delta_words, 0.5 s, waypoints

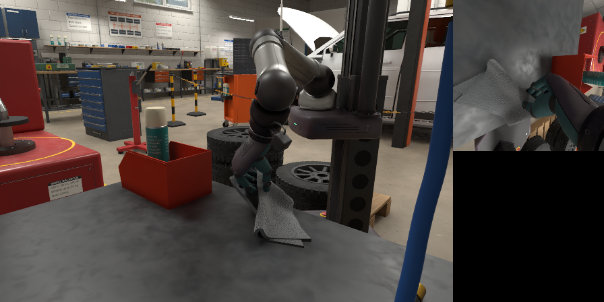R 80 269 674, 43 82 37, -90 43 7, 0, tips 16 40 124, 22 55 125, 4 54 125, -13 51 123, -28 51 109. Camera 346, 0 26 97, 100 0 0

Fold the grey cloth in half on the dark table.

R right 5 up 3 away 50 tipnear 10 cw 22 tipright 2t502519492i499489496m501495498r500500499l500500500
